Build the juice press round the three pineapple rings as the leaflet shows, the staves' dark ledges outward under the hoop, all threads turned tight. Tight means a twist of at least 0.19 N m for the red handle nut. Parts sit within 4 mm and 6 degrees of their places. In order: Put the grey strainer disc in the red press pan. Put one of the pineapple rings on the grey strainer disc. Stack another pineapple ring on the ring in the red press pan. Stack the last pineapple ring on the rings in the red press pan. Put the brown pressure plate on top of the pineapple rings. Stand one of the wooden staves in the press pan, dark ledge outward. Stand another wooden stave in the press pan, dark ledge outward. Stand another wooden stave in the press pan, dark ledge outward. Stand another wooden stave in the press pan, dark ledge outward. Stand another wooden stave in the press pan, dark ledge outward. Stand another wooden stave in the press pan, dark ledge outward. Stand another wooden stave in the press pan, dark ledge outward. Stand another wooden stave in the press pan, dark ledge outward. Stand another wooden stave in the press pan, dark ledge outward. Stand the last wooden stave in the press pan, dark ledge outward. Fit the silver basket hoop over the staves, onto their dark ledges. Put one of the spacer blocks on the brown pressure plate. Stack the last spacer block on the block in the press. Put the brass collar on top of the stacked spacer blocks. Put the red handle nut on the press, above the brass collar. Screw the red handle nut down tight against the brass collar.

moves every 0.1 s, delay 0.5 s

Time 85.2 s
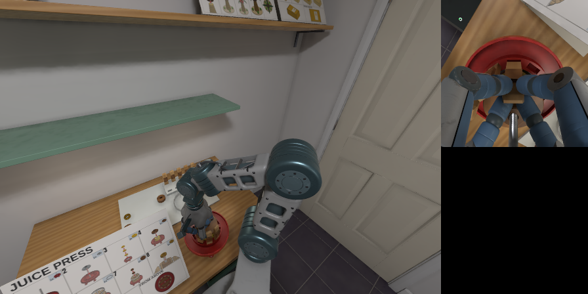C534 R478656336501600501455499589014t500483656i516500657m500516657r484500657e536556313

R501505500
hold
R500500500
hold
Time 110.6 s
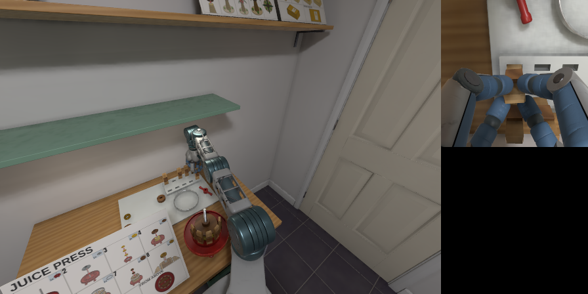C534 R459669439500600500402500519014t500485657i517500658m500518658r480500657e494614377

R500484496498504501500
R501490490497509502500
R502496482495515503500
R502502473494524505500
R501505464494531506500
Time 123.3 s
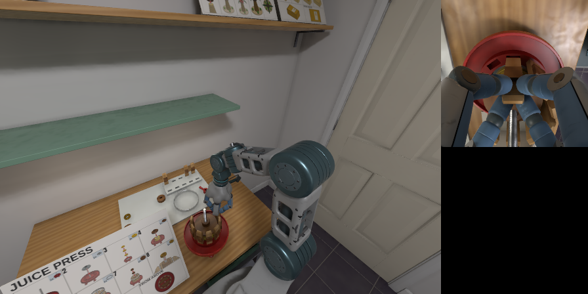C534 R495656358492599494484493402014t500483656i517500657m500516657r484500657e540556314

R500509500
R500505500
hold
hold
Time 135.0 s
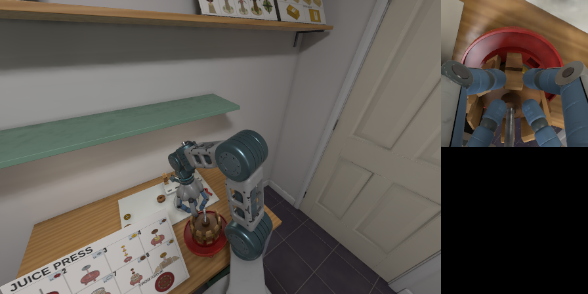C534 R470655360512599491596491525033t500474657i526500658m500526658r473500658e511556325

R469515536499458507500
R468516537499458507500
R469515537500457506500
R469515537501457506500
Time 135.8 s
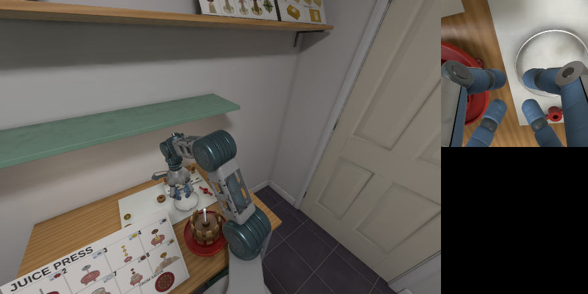C534 R447660386506600492523506597033t500474657i526500658m500526658r473500658e490569346

R468493537505458505500
R468489537507459504500
R471490534510462503500
R474493529512467503500
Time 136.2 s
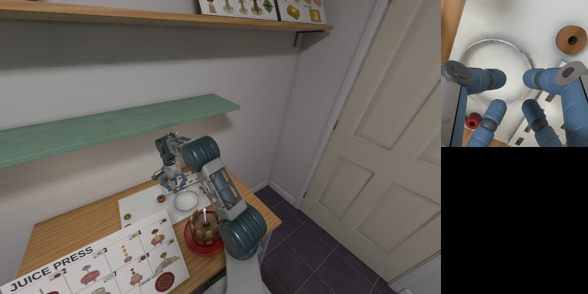C534 R434665402501600495460506591033t500474657i526500658m500526658r473500658e479582357

R481496522511476502500
R487499515508485501500
R493500508505493500500
R497499503
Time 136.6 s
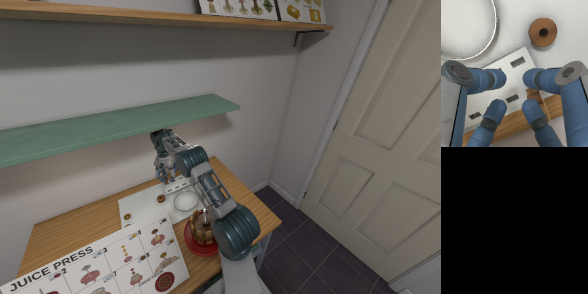C534 R420662418496600501414496550033t500474657i526500658m500526658r473500658e469596363

R499499500501500500500
hold
hold
R500504500500499500500
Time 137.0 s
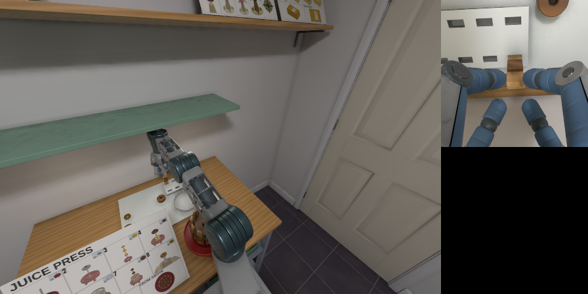C534 R413661426492599512403489520033t500474657i526500658m500526658r473500658e464600363

R500508499500497500500
R500512500
R500514500
R500515500
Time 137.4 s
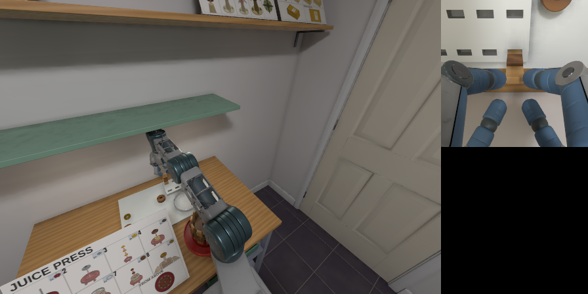C534 R412661427492599513402489519033t500474657i526500658m500526658r473500658e464600363

R500513500t500504500i494500500m500495500r506500500
R500508500
Rt500504501i494500500m500495500r506500500
Rt500504501i494500500m500495500r506500500
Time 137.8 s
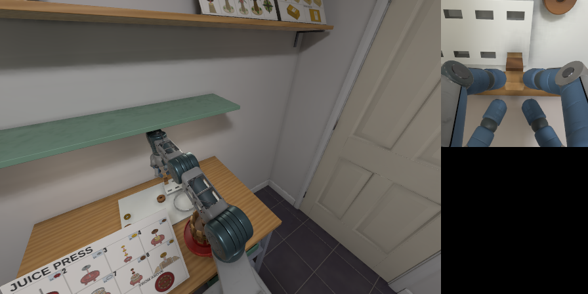C534 R412666427491599513402489516033t500474657i526500658m500526658r473500658e464601363

Rt500505500i494500500m500495500r506500500
Rt500506500i494500500m500495500r506500500
Rt500504498i495500498m500496498r504500498
Rt500508495i488500493m500487493r512500493
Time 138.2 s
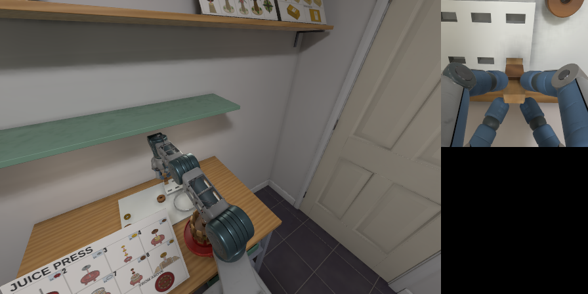C534 R412669426491599513402489516025t500478657i521500658m500522658r479500658e464602363

Rt500513492i481500488m500480488r520500488
Rt500514492i479500487m500478487r521500487
R500498500t500513494m500479488
R500492500t500512494i481500489
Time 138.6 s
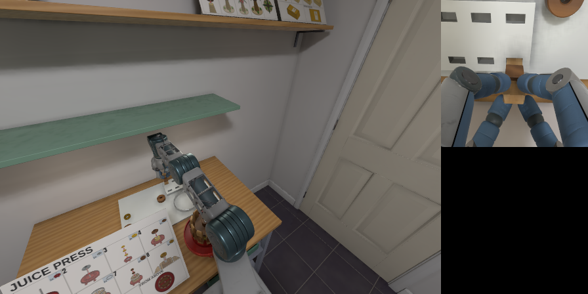C534 R412669426491599513402489516019t500481658i517500658m500519658r482500658e465602363

R500486500
R502483499500498501500
R505485497499495502500
R512490495497489504500
R519495491495482507500
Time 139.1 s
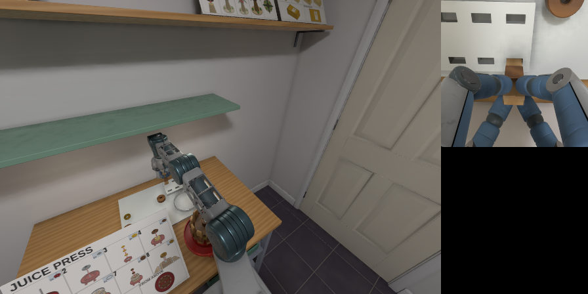C534 R412669426491599513402489516015t500483656i515500657m500517657r484500657e465601363

R529500484495473510500e551486511
R538502476496466512500
R546501468499462510500
R548498461503460506500
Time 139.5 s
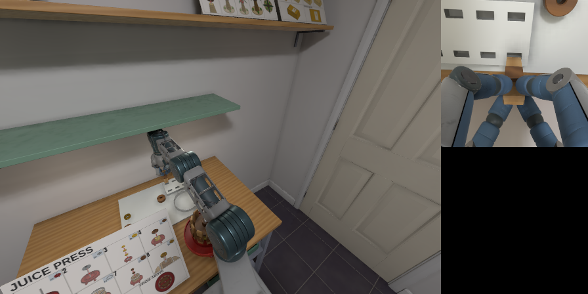C534 R413662426489599511401487511015t500483656i515500657m500517657r484500657e470597364

R547495457506460502500
R547492457507461499500
R546491457507462497500e537487468
R545490457507463496500
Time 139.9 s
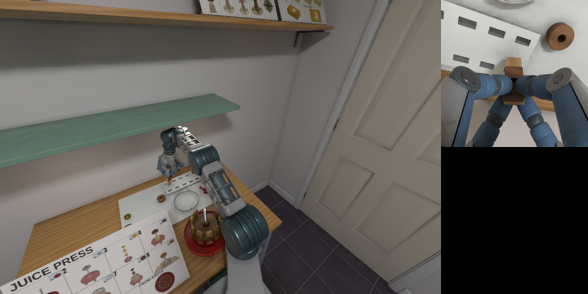C534 R426662418474597499408475471015t500483656i515500657m500517657r484500657e492590366

R545489457506462495500
R546489457505462495500
R546491457504462495500t500511495i481501489r520501489
R545492457503462495500i481501489r520501489
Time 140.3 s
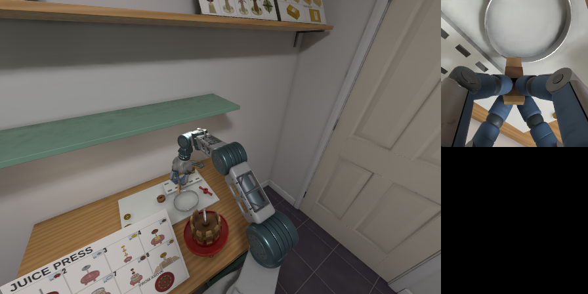C534 R447660401475597493439479423015t500483656i515500657m500517657r484500657e512583353

R541496460502465496500i481501489r520501489e520491459
R536500465501469496500i481501488r520501488e515493462
R527503474500477497500i481501488r520501488e510494472
R517504483499485498500i481501488m499479488r520501488
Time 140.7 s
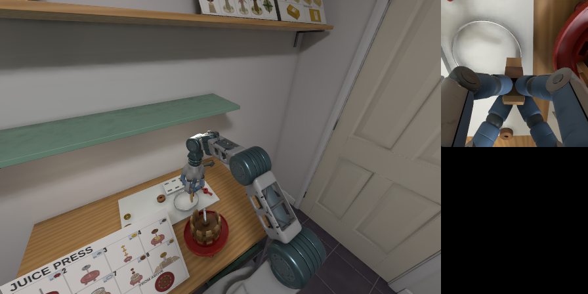C534 R467655383485599492488490401015t500483656i515500657m500517657r484500657e525576335

R509504492499492499500i481501489m499479488r520501489
Ri481501489m499479488r520501489
Ri481502489m499479488r520502488
Ri481502489m499479488r520502488
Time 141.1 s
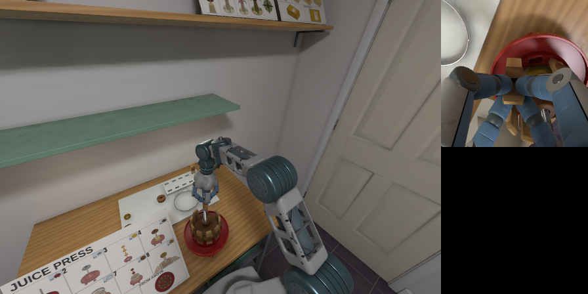C534 R484654368494599491536493407015t500483657i515500657m500517657r484500657e532573319

Ri481502489m499479488r520502488
R500501500500498500500i481502489m499479488r520502489
R500502501500496500500i481502489m499479488r520502489
R500503501i481502489m499479488r520502489
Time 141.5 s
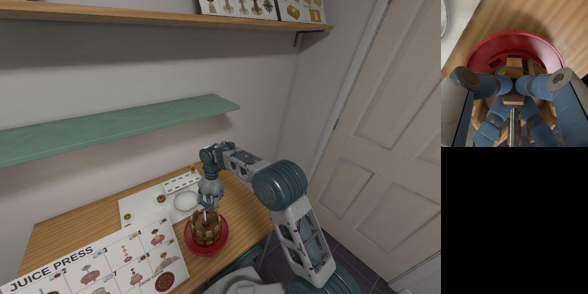C534 R487655364496599490545492411015t500483657i515500657m500517657r484500657e533572317

R500504500i481502489m499479488r520502489
R500505499i481502489m499479488r520502489
R500506500i481502489m499479488r520502489
R500507500i481502489m499479488r520502489
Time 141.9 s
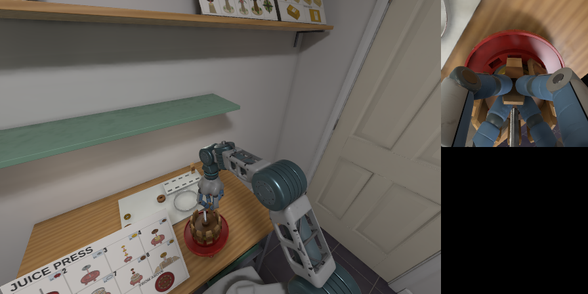C534 R487655364496599489547492412015t500483657i515500657m500517657r484500657e533572318

R500508500i481502489m499479488r520502489
R500509500i481502489m499479488r520502489
R500508500i481502489m499479488r520502489
R501505500i481502489m499479488r520502489
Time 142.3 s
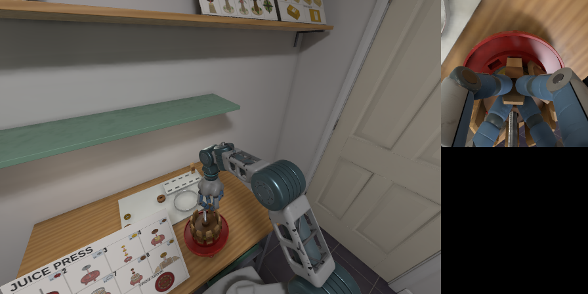C534 R487657364497599489548492413015t500483657i515500657m500517657r484500657e533573318

Ri481502489m499479488r520502489
R500500500i481502490m499479488r520502489
Ri481502489m499479487r520502488
Rt500508496i485502492m499484491r516502492
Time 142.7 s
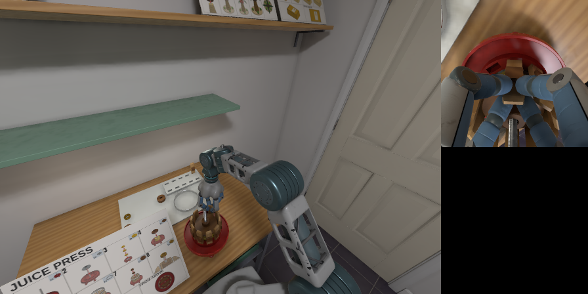C534 R487661365497599489548492413015t500483657i515500657m500517657r484500657e532574318

Rt500503499i495501498m500494498r505501498
Rt500499500i501500500m500501500r499500500
Rt500497500i503500500m500503500r497500500
Rt500495499i505500499m500505499r495500499
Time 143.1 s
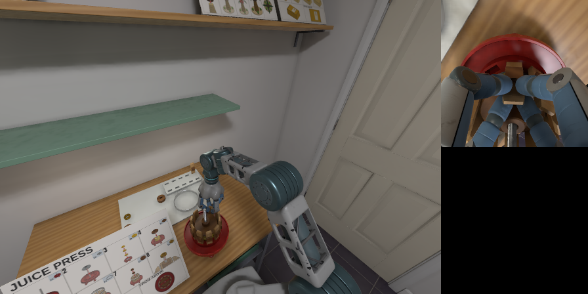C534 R488662365497599489548492413015t500483657i515500657m500517657r484500657e532574318

Rt500492500i510500500m500508500r492500500
Ri508500500m500506500r492500500
Rt500497501r495500501
R500499500r499500500
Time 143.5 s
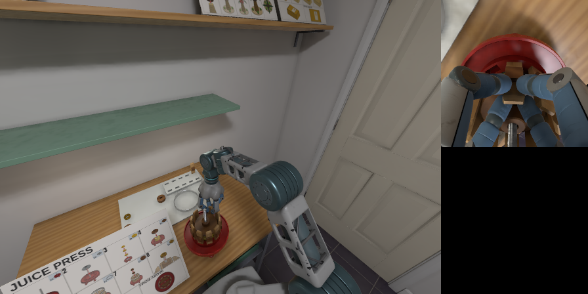C534 R488662365497599489548492413019t500481657i517500657m500519657r482500658e532574318

R499493499
R499486498
R499483500500501500500
R498485503500503499500
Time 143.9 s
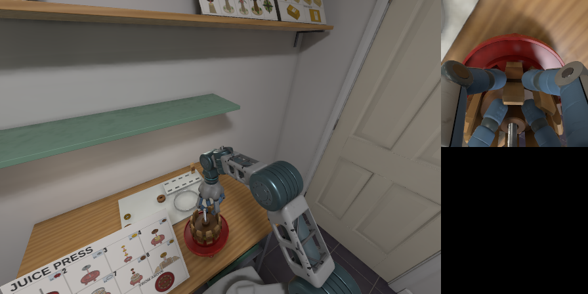C534 R488662365497599489548492413034t500473657i526500657m500526657r473500657e532574318

R495488510501508499500
R492491518501514500500
R489495531501523500500e494512522
R484499542502531499500
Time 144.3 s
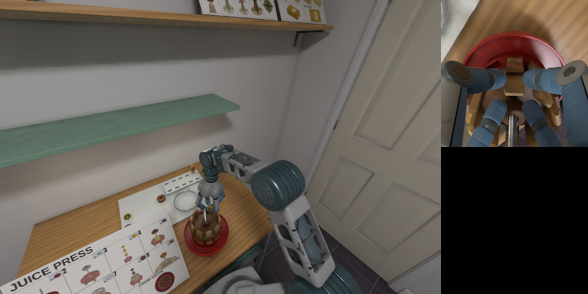C534 R487657364496599490547493412034t500474658i526500657m500527657r474500657e533572318

R481505550503536500500
R479509555504539501500
R479512557503541502500
R479512557503541503500
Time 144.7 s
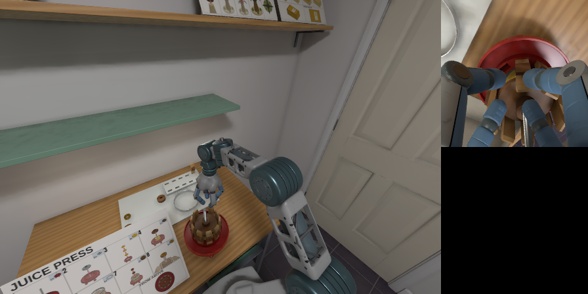C534 R484653372495600492527494404034t500474658i526500657m500527657r474500657e531574323

R478512557503541503500e479521535
R479512556503541504500e478523535
R479512556503541505500e477522534
R479511557503541506500e476521533
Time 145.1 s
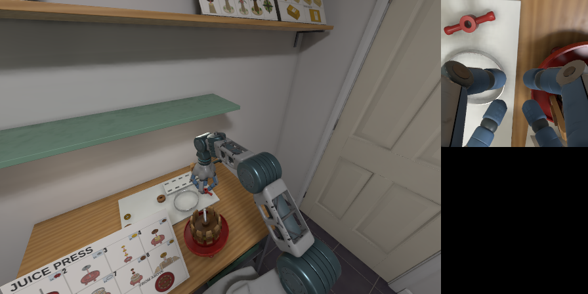C534 R475656395492600499471497404034t500474658i527500657m500527657r474500657e524581340

R478508556502541507500
R477504554501540507500
R478498549501536506500
R480494543501532505500
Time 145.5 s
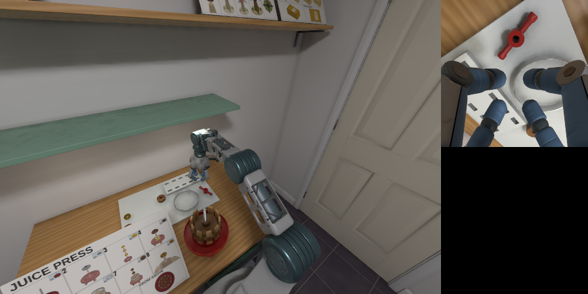C534 R465661419489599507422496438034t500474658i527500657m500527657r474500657e514590356

R484494532501524503500
R488496522501516502500
R494498511501509501500
hold
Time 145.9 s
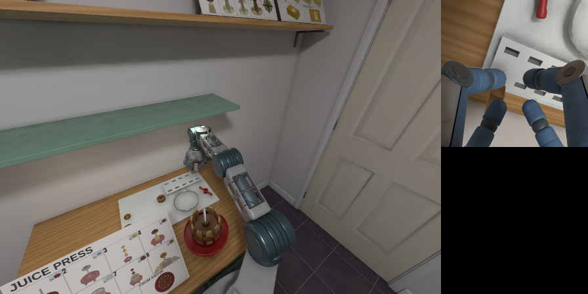C534 R456663442486598515401488491034t500474658i527500657m500527657r474500657e501598370

R500499502
hold
R499500500
hold
